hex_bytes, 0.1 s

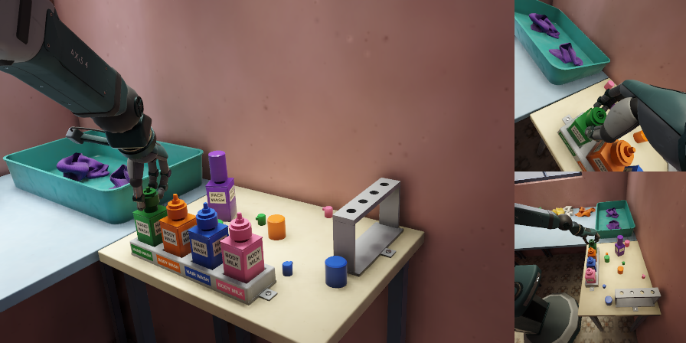R -231 351 829, -14 99 6, 32 -1 95, 38, tips 15 20 125, 25 73 126, 7 73 125. Base. Camera 1269, -3 35 93, 100 7 0

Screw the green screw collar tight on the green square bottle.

8077F980A7C16715BB96F8008008007F47F47F4800800800800800800
